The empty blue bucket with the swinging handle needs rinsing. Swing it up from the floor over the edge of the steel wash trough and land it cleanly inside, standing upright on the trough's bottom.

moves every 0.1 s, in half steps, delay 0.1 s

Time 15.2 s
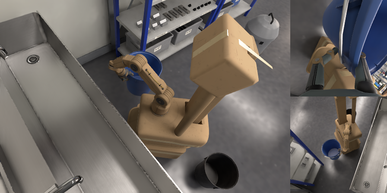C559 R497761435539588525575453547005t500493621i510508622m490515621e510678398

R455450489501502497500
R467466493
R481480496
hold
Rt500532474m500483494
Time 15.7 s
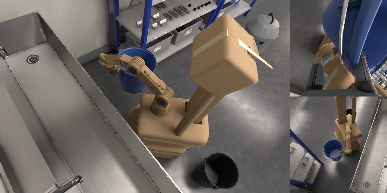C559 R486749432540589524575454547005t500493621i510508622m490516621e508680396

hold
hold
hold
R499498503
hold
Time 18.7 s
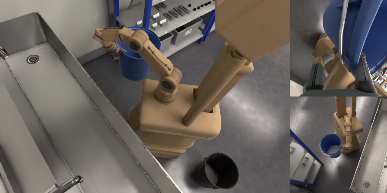C559 R486706433540588525575453546005t500493621i510508622m490516621e508638396

R500454500e500460500
R501458502e500460500
R501458502505500497500e498460501
R500458500e499460498
R499458498e500460500
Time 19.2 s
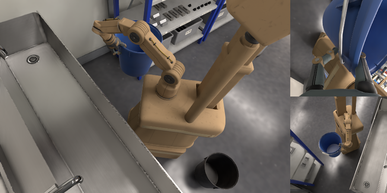C559 R486694433540588525575453546005t500493621i510508622m490516621e508626396

R500456500e500460500
R500458500e500460500
R500456500e500460500
R500456500e500460500
R500456500e500460500
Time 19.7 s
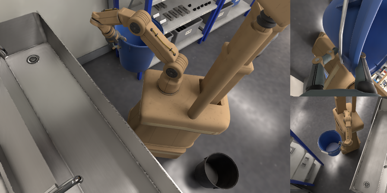C559 R486682433540588526575452546005t500493621i510508622m490516621e508613395

R500458500e500460500
R500460500e498460501
R500466500e497462502
R500474500e497470502
R500480500e498480501
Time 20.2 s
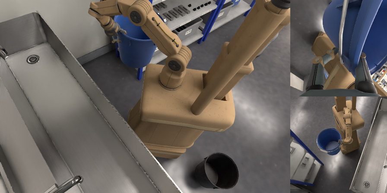C559 R486672433540588526575452546005t500493621i510508622m490516621e508604396

R500488500
hold
hold
hold
R496484491502496496500
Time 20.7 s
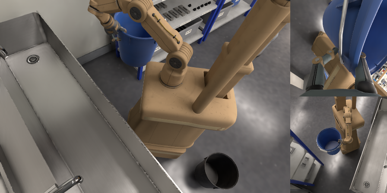C559 R486670433540588526575452546005t500493621i510508622m490516621e507601396

R490470478503488493500
R484456465504482492500t500533472i500478487m500485495
R479444454504478495500
R477428443502472496500
R475416433502466496500
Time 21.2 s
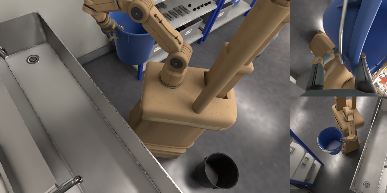C559 R483661426539587531567450555005t500493621i510508622m490516621e508597390

R477412429503460498500
R481412428502456499500
R487414430501454497500
R490416430502452496500
R492422433503452498500
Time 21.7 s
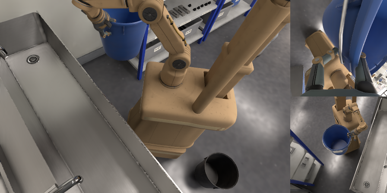C559 R477638406524587544541450576005t500493621i510508622m490516621e516587377

R495428438502452499500
R499434443501450497500
R501440447503450498500
R500444450503452498500
R500448450502450499500
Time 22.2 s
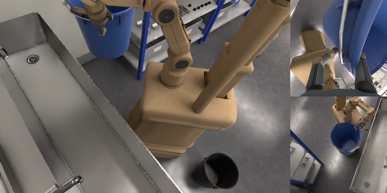C559 R475619389502586550501450586005t500493621i510508622m490516621e525582369

R499456451500450500500
R494460451503450501500
R491468451503450501500
R490474449501450502500
R486478447501450502500
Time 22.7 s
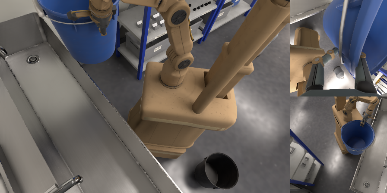C559 R474607373478587545457450576005t500493621i510508622m490516621e531580366

R484482446501450502500
R481488446501450502500
R477496443499450503500
R474506438499450503500
R471518435499452503500
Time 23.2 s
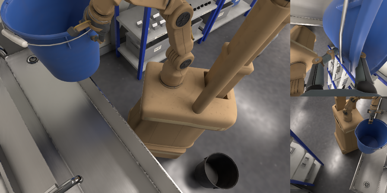C559 R469604358463587532429451551005t500493621i510508622m490516621e531580364

R470544433499458503500
R472572437498468504500t500533471m500486496
R482592452498482504500
R491604472
R497610488
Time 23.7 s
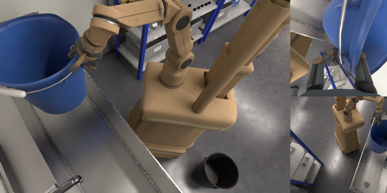C559 R462620341455588518416452526005t500493621i510508622m490516622e531581361

R499610498
R500600500
R501588502
R501572502
R501558502
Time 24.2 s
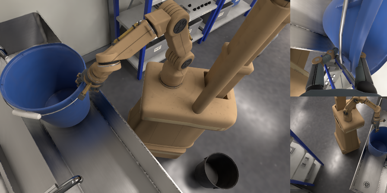C559 R462652339455588518416452525005t500493621i510508622m490516622e527583358

R499544503
R501530502
R501512502
hold
R499496503
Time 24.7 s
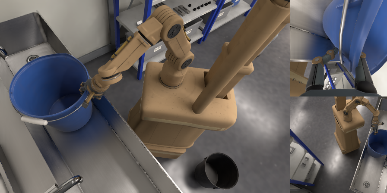C559 R462661339455588517416452526005t500493621i510508622m490516622e525584356

R499496503499500506500
R499496503497500507500
R500496500497500507500
hold
hold
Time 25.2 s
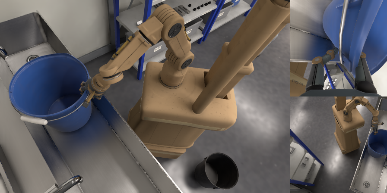C559 R462661339453587516417451526005t500493621i510508622m490516622e526584357

R499496503501500504500
hold
R498500501499500506500
R497504499
R497506499
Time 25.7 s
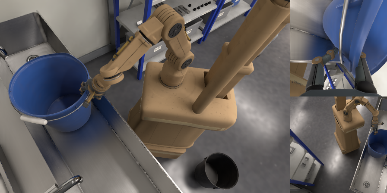C559 R462661339452587516418450526005t500493621i510508622m490516622e525584356

R497506499
R497506499
R497506499
R499498503
hold
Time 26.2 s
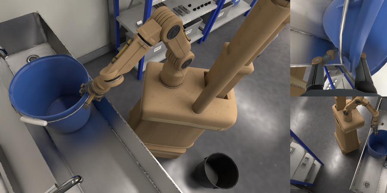C559 R461663338452586516418450526004t500493621i510508622m490516621e524585356

hold
R498498501
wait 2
R497496502t500530476i500481490m500488496
R497498502500500500500t500514492i500492497m500495499
R498496501t500499500i500501500m500501500
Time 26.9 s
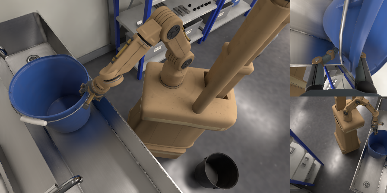C559 R461663338453587516417450526005t500493621i510508622m490516621e525585356

Rm500501500
Rt500499500i500501500m500502500
R499496503t500500499i500502500m500502500
R501494502t500497499i500505500m500505500
R501492502t500487500i500512501m500512501
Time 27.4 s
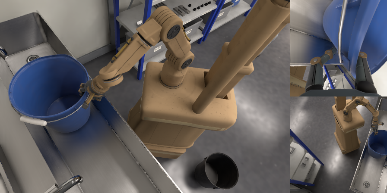C559 R461662338453587516418450526012t500488622i510511622m490519622e525585356

R501486502t500478499i500517501m500517501
R503478501t500473499i500520501m500519501
R504466499t500481499i500519500m500517500
R504454499t500491500m500510500
R507440500t500498501m500504500
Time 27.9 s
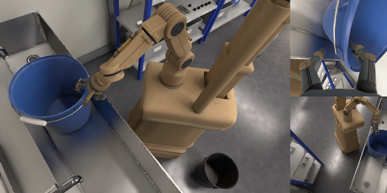C559 R462656338452586516418450526062t500461621i510534623m490540623e527583357

R509428499m500499500
R513422501m500497500
R515422504m500496500
R522426512
R528434517
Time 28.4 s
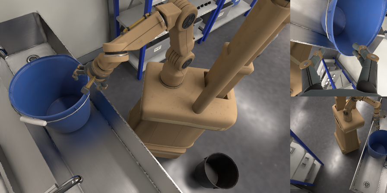C559 R467633339452586516418450526064t500460622i510538623m490539623e536579363

R532448522
R530462523
R524476522
R518488517
R508496509
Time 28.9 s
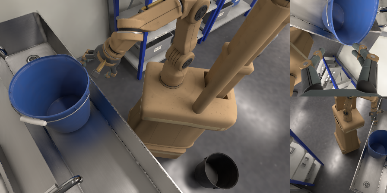C559 R475624344452586516418450526064t500460622i510538623m490539623e543577368

hold
hold
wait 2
R498500504
hold
R497498502
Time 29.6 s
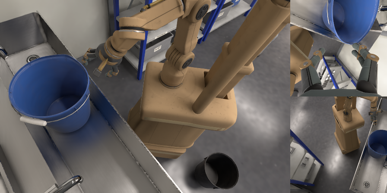C559 R475623344452586516418450526064t500460622i510538623m490539623e543577368

hold
hold
hold
hold
hold
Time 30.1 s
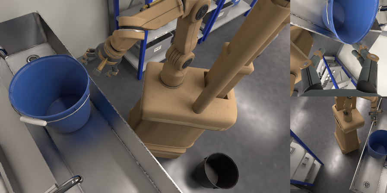C559 R474623344452586516418450526064t500460622i510538623m490539623e543577368

hold
hold
hold
hold
hold
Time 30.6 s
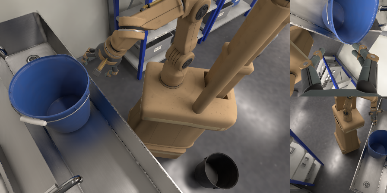C559 R474623344452586516418450526064t500460622i510538623m490539623e543577368

done
